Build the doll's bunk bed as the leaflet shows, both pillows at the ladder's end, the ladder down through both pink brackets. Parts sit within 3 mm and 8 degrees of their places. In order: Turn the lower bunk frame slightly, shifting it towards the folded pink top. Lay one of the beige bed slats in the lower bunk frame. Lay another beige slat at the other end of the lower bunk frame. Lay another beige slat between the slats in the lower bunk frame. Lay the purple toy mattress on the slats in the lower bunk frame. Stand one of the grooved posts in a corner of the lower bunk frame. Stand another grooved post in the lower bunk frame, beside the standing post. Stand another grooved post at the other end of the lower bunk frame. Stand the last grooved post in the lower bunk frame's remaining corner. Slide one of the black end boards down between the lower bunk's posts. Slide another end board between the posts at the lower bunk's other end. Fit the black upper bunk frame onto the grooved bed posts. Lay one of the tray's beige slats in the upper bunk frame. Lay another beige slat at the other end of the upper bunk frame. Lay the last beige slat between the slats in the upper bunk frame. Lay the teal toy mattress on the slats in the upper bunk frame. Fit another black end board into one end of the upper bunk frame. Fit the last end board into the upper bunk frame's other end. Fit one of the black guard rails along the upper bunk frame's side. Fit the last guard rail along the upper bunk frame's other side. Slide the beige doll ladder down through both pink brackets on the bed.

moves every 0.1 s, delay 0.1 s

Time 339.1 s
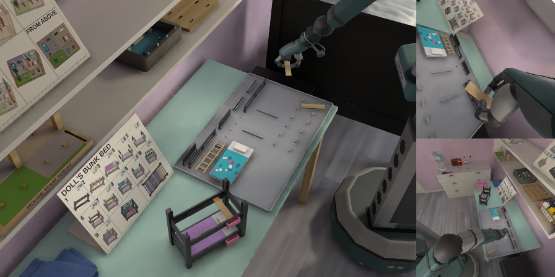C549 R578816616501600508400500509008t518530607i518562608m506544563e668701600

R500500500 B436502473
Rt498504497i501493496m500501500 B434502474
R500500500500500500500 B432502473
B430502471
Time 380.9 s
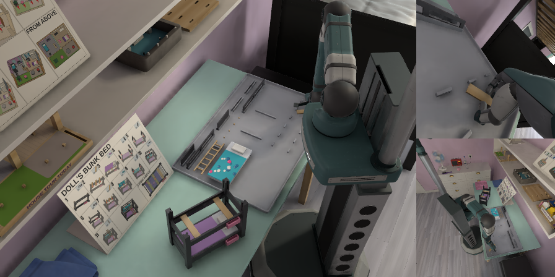C549 R607878616500600500510500599013t517527606i517566607m506544574e608738595

Rt500502500i500495500
Rt500503500i500495500
Rt500502500i499500500
Rt500500499i500498499
Rt500502498i501496498m500500497
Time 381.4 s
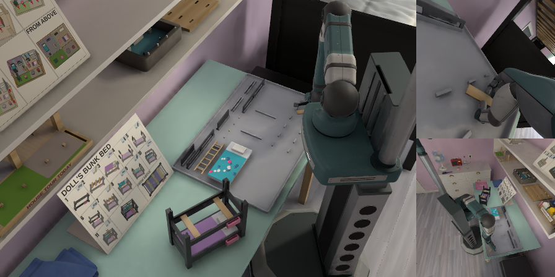C549 R607878616500600500510500599010t517529606i518563608m506544574e608738595

R500499499t500504498i501494497
R500493499m500500497
R500485500t500505498i501493497m500500497
R501475499m500500497
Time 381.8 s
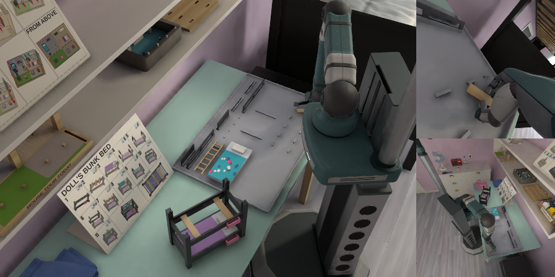C549 R607875616500600500510500599009t517530606i518563608m506544570e608735595

R501467499m500500497
R500460500i501493497m500500497
R500455500
R500453500m500500497
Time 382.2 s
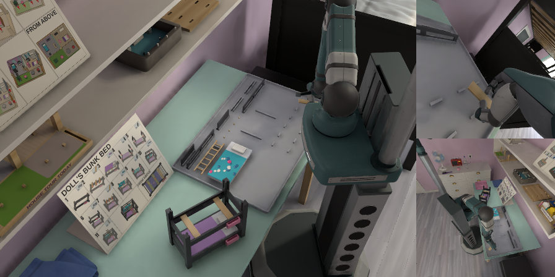C549 R607859616500600500510500599008t518530607i518563608m506544567e608718588

R500453500
R500454500m500500497
R500454500
R500453500
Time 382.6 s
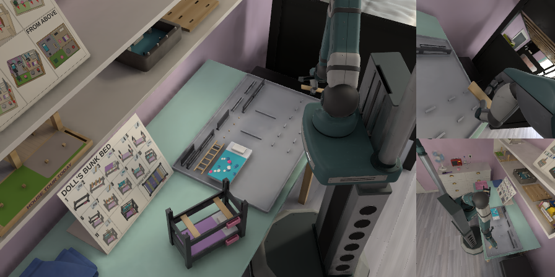C549 R607838616500600500510500599008t518530607i518563608m506544563e606699573

R500453500
R500454500
R500457500
R500473500
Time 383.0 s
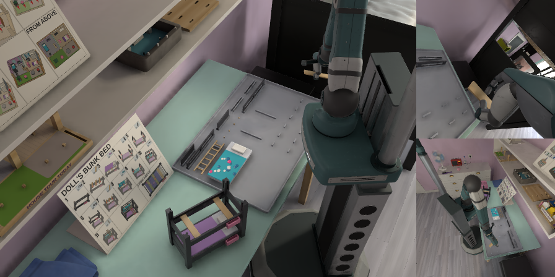C549 R607818616500600500510500599008t518530607i518563608m506544563e604684554

hold
hold
hold
B499500501
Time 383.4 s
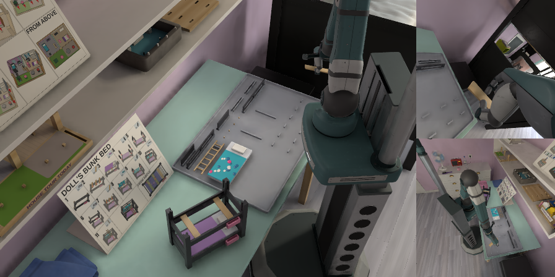C549 R607816616500600500510500599008t518530607i518563608m506544563e604683552

B493500508
B480500521
R501500501 B465499540
R502499500 B453497559
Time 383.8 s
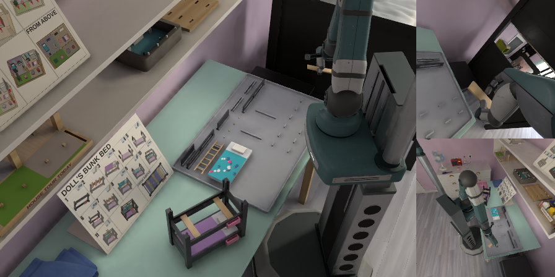C549 R611816616500600500507500600008t518530607i518563608m506544563e611683552

B446496568
R499500500 B441495571
B440494570
B443494565
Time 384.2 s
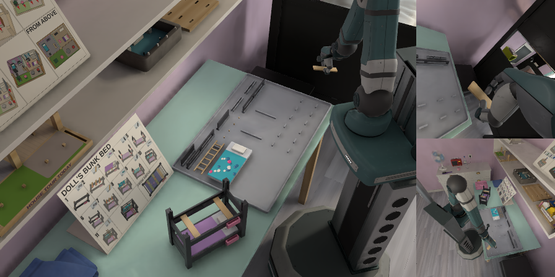C549 R616816616500600500488500599008t518530607i518563608m506544563e628683553

B450495554
B461496541
B475497526
R499500500 B490497511
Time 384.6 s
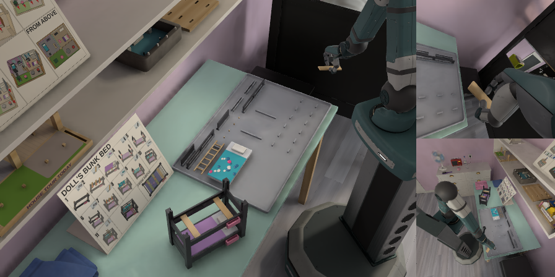C549 R620816617499600500475500597008t518530607i518563608m506544563e640683556

B504497509
B518498522
B530498542
R498500499 B539499559
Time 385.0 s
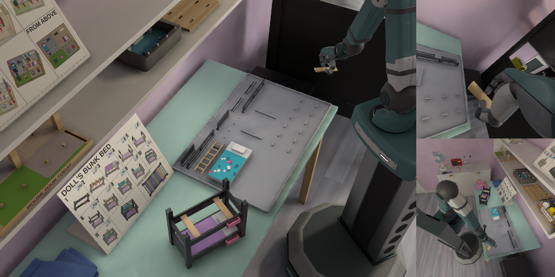C549 R609816612500600500470500595008t518530607i518563608m506544563e632683552

B545500570
B547501575
R500500499 B545501573
B540501566
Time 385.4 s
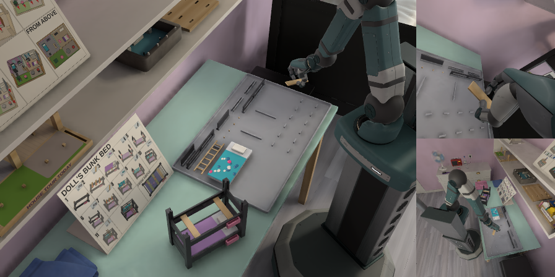C549 R576816591500600500452500588008t518530607i518563608m506544563e611683536

B532501554
B521500539
hold
R502499502
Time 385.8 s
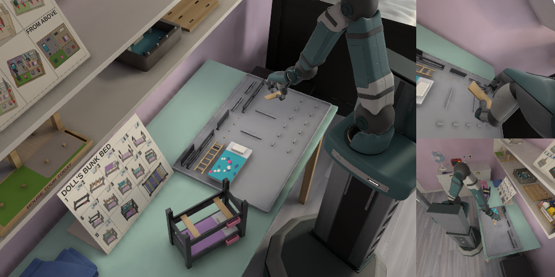C549 R561816577500600500443500582008t518530607i518563608m506544563e601683527

hold
hold
hold
hold
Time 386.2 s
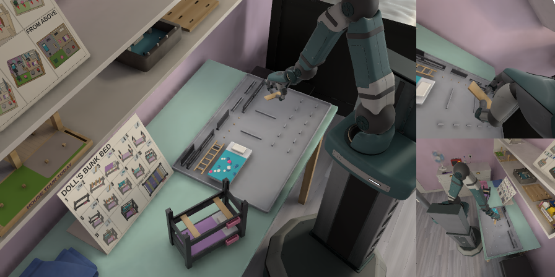C549 R561816578500600500443500582008t518530607i518563608m506544563e601683527

hold
hold
hold
R480500490501493499500
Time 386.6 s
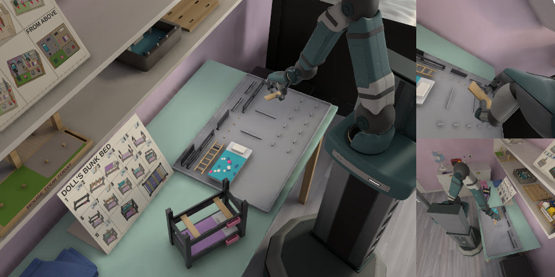C549 R561816578500600500443500582008t518530607i518563608m506544563e601683527

R461500479501485498500
R454500472501482498500
R454500469501483498500
R456499466501483499500
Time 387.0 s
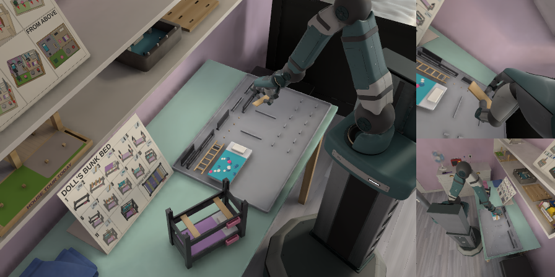C549 R544816568503600502426501567008t518530607i518563608m506544563e594684524

R457500463502483499500
R458500461501483499500
R460500459501483499500
R463500456501483499500
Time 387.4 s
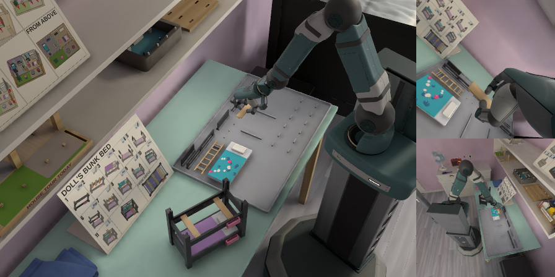C549 R527816554504600506411501546008t518530607i518563608m506544563e587685518

R465500454502483499500
R467500453502483499500
R469499451501484500500
R473500449501485500500
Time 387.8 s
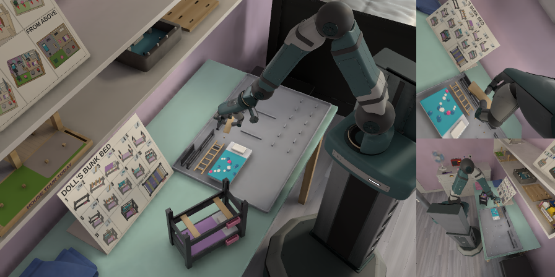C549 R513816535504599510403502523008t518530607i518563608m506544563e581686511

R475500448501484500500
R477500447502484499500
R479500447502484499500
R483500446501485500500
